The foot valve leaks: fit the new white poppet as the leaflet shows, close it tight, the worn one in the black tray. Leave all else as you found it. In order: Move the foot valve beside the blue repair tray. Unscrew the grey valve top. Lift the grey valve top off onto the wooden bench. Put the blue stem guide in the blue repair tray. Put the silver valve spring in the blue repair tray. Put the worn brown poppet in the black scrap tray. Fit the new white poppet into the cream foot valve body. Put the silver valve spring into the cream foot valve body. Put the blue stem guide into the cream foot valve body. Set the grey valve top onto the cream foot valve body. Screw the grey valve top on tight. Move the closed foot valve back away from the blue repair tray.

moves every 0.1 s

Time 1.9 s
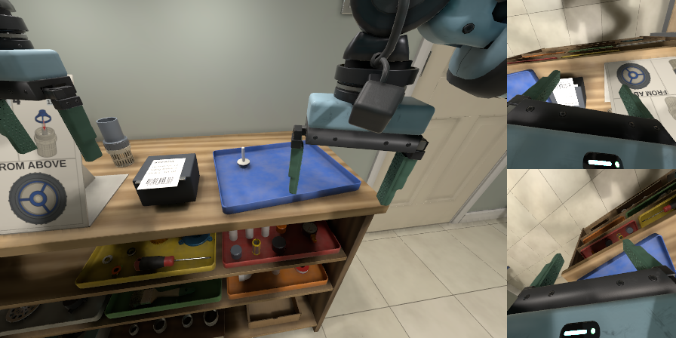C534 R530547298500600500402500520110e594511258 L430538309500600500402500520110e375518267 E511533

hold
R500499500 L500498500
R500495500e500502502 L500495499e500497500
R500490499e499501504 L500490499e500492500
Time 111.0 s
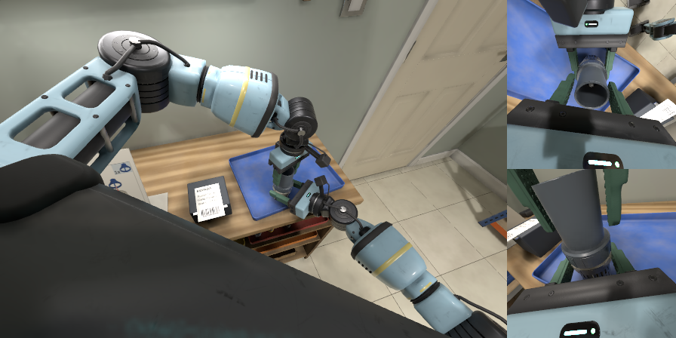C552 R521636335425524561563500578060e595607233 L526622330499600501426499432060e453539326 E523552

L500500500501444499500e501496500
L500500500501444499500
L500500500501445500500
L500499500501444500500
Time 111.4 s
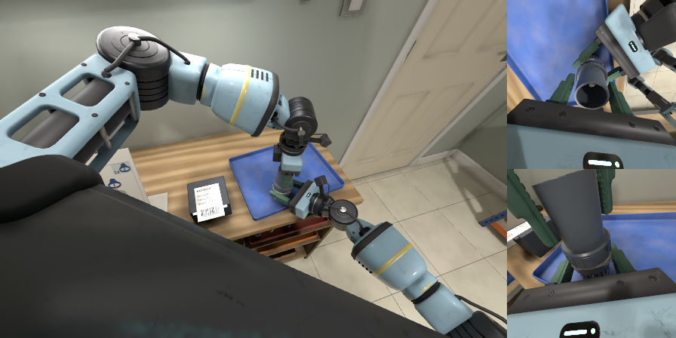C552 R520636335425524561563500578060e595607233 L526622330499600501501501400060e454538326 E523552

L500499500501444499500e502494499
L500500500501445499500
L501500500501445500500
L500501500500444500500
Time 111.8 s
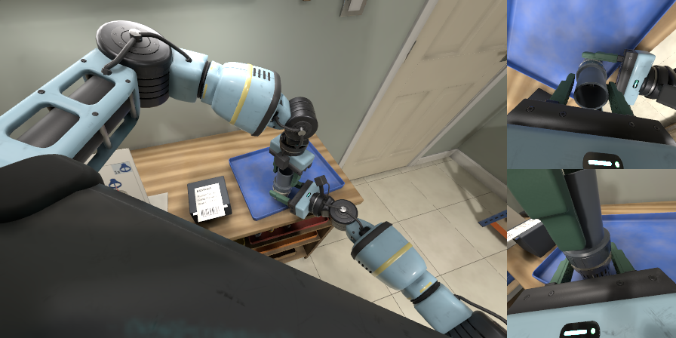C552 R521636335425524561563500578060e595607233 L526622330499600501574501433060e455537326 E523552

L500500500501444499500
L500500500501444499500e502493499
L500500500501445500500
L500499500501444500500
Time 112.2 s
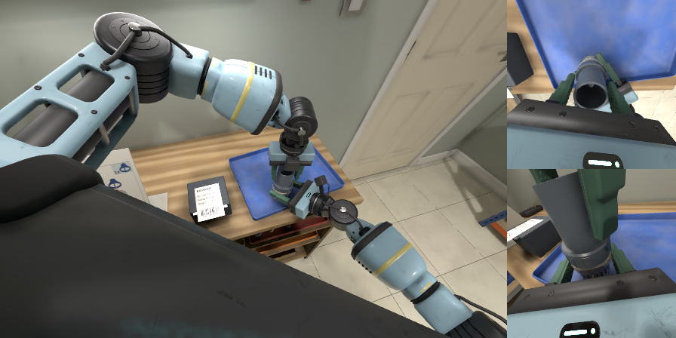C552 R521636335425524561563500578060e595607233 L526622330499600501600501510060e456534325 E523552

L500500500501447500500
L500500500500456500500
L500500500500468500478
L500499499500483500500
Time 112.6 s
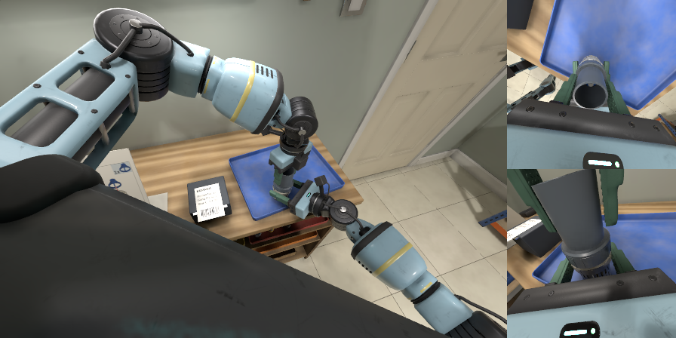C552 R521636335425524561563500578060e595607233 L526622330499600500577501563049e456533325 E523552

hold
L501500500500499499500
hold
hold
hold
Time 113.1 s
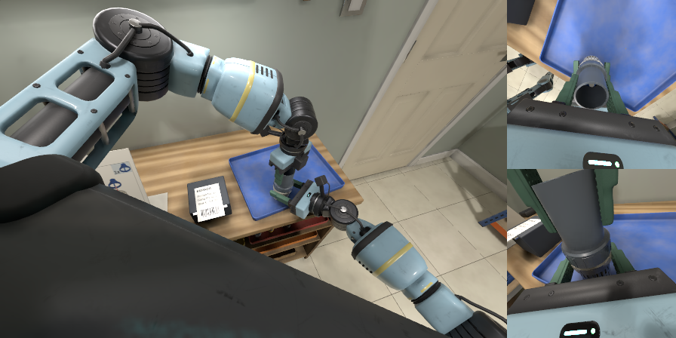C552 R521636335425525561563500578060e595607233 L526622330499600500576501565048e456533325 E523552

L500500500500515500500
L500500500500531500500
L500500500500543500500e499502501
L500500500499551500500
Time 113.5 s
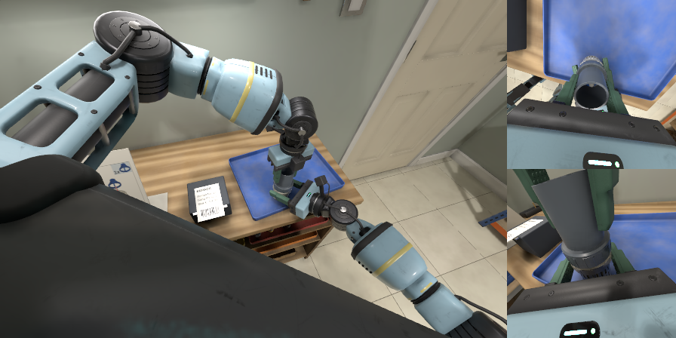C552 R521635335425524561563500578060e595607233 L526622330499600501595501531048e456534325 E523552

L501500500499555500500
L501500500499556500500
L500500500499555500500e498503500
L500500500499555500500
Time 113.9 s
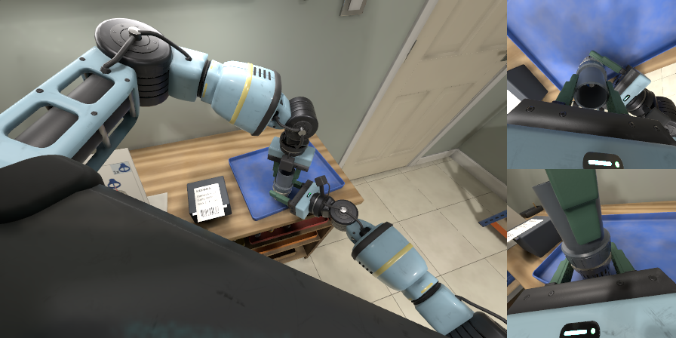C552 R520636335425524561563500578060e595607233 L526622330499600500587501451048e455536326 E523552

L500500500499556500500
L500502500499555500500
L500500500499555500500e499502501
L500500500499556500500
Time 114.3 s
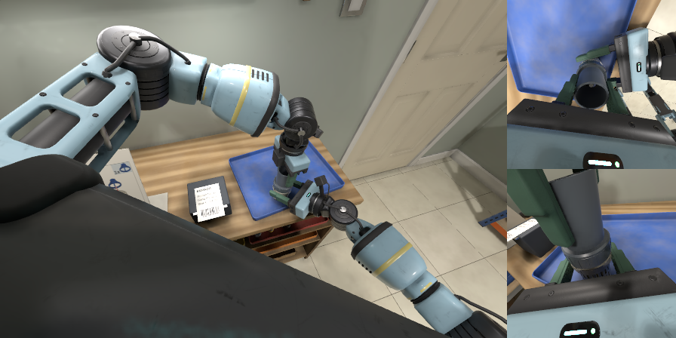C552 R520636335425524561563500578060e595607233 L526622330499600500523501403048e454538326 E523552

L500500500499556500500
L500500500499556500500
L500500500500556500500e500501500
L500500500500556501500
